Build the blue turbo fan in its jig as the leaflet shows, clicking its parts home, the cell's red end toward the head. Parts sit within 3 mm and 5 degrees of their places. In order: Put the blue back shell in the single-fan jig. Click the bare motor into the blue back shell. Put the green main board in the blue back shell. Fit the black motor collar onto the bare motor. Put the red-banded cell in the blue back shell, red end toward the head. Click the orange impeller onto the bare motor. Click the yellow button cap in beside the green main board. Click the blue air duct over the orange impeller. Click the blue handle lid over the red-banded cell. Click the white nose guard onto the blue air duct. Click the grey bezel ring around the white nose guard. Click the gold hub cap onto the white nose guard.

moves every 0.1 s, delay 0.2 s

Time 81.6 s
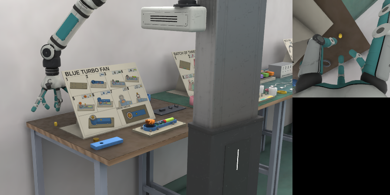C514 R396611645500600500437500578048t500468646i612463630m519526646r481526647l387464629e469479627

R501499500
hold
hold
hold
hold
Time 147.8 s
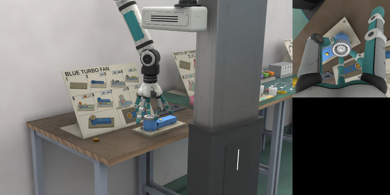C514 R505611623500600500431500573052t500466646i600468640m520527646r480527646l400468640e472453635

hold
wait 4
R501500500
R501501500500501500500
hold
hold
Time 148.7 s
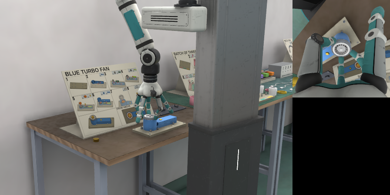C514 R505610623500600500432500573052t500466646i600468640m520527646r480527646l400468640e472452635

hold
Rt500514495m492490496r507489496
Rt500499500m500499500r500499500
Rm500501500r500501500
Rr500501500
Rt500500499m500501500
Rm500501500r499501500
Rt500497500m502503500r497503500
Rt500496500r497503499
Rt500497500r499502499
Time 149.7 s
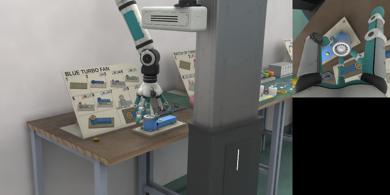C514 R505611623500600500432500573057t500463646i600468640m521530646r479529647l400468640e472452635

Ri506498495m501502500r498502500l494498495
Rt500500501i505498496m501501500l491497492
Rt500500501i510496492m501501500l490497492
Rt500499501i510497492m501501500r499501500l492497493
Ri507498494l495498496
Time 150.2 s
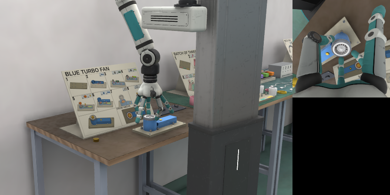C514 R505611623500600500432500573065t500459646i601467639m524533647r476533646l394466635e472452635

Ri504499497
Ri504498496l498499498
hold
Rl499500499
R502500500i501500499
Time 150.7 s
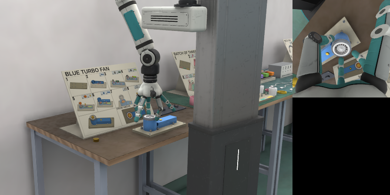C514 R505611623500600500432500573067t500459647i611464631m524534647r475533646l388463630e472452635

hold
hold
hold
R501487500
R499476499
R487476493
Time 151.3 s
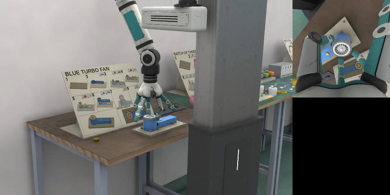C514 R505611623500600500432500573067t500459647i612464629m524534647r475533646l387463629e472453635

R474483485
R465491479
R460498477
R458503477
R459505477
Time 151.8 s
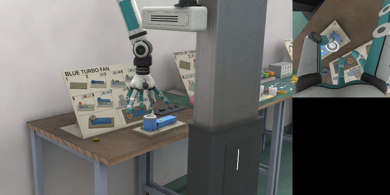C514 R493601616501600500432500573067t500458647i612464629m524534647r475533646l387463629e472439618

R460508477
R459511478
R460513478
R461514478
R464514480
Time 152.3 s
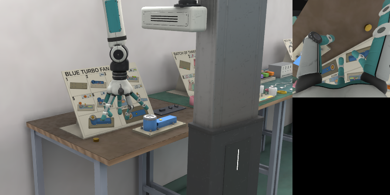C514 R472605605501600500432500573067t500458647i612464629m524534647r475533646l387463629e471441605

R468514483
R475511486
R483507490
R492503495
R498500498
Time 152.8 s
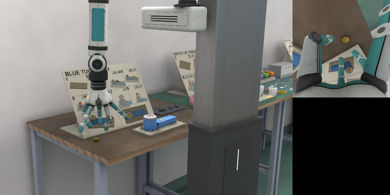C514 R452613594501600500432500573067t500458647i612464629m524534647r475533646l387463629e468450596

R501499500
hold
hold
hold
hold
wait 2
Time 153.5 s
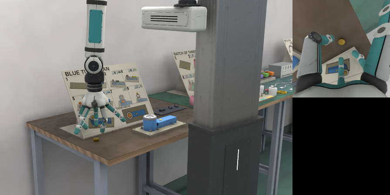C514 R451614593500600500432500573067t500458647i612464629m524534647r475533646l387463629e468451596

R501504500t500504500m498497500r502498500
R501508500t500505500m497496500r503497500
R500510500t500505500m497496500r503497500
R499510500t500505500m497496500r503496500
R501511500t500505500m497496500r503496500
R501511500t500505500m497496500
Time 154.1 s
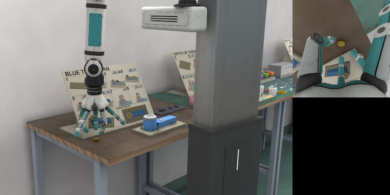C514 R451618593501600500432500573057t500464647i612464629m521529647r478530646l387463629e467455595

R501510500t500505500m497496500r503496500
R502509500t500505500m497496500r502496500
R501506500t500505500m497496500r502496500
R501504500t500505500m497496500r503496500
R501503500t500505500m497496500r503496500
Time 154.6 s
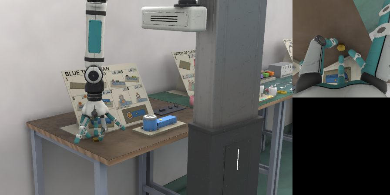C514 R451624593501600500432500573042t500472647i612464629m517524647r482524646l387463629e467460595

R501503500t500505500m497496500r503496500
Rt500505500m497496500r503496500
R501500500t500505500m497496500r503496500
Rt500505500m497496500r503496500
Rt500505500m497495500r503496500
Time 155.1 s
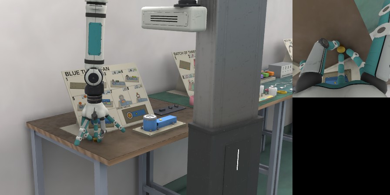C514 R450625593500600500432500573028t500480647i612464629m513518647r486519647l387463629e467462595

Rt500505500m497495500r503496500
Rt500501500m499499500r503496500
Rt500505497i499500501m497496497r503497498l501500501
Rt500510494i495502505m494492494r505493495l505501504
Rt500513493i494502505m493491494r506492494l506502505
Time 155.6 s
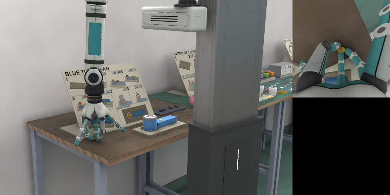C514 R450625593500600500432500573021t500483647i612464629m511515648r488516648l387463629e467462595

Rt500510495i494502505m495493496r504494496l506502505
R501498500i494502505l506502505
R502489500t500509495i494502505l506502505
R503479501i494502505l506502504
R511472506l506502504
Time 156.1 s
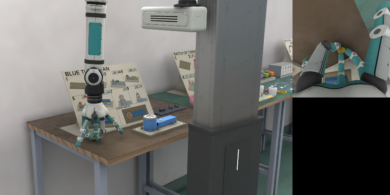C514 R451624593500600500432500573019t500484647i604466637m510515647r489515646l396466637e467460595

R520470511l506502504
R523476512l507502504
R522485511t500510494m495491495r505493495l506502504
R521489511t500511494r506492495l505502503
R520489511l504501502
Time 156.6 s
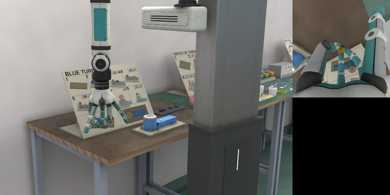C514 R459611598500600500432500573019t500484646i600468640m510515647r489515646l405469643e469447599

R527487514l501501501
R538484520l501500500
R545484524
R547487525
R548491525501500500500r505492496l502501501
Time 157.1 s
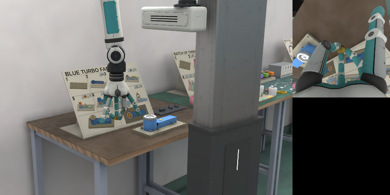C514 R476604607500600500432500573019t500485646i600468640m511515647r489515646l409470645e471440608

R548494525
R546497524
R541501522
R531506516
R519511509
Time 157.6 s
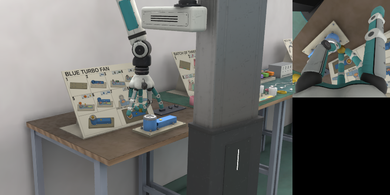C514 R499601620500600500432500573019t500485646i600468640m511515647r489515646l411471645e473440624

R509509503
R503504501
hold
hold
hold
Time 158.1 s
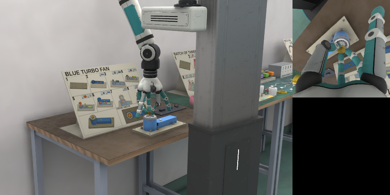C514 R505605623500600501432500573019t500485646i600468640m511515647r489515646l411471645e474447634

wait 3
R501502498
R501505497
R502506497
R502505499
hold
hold
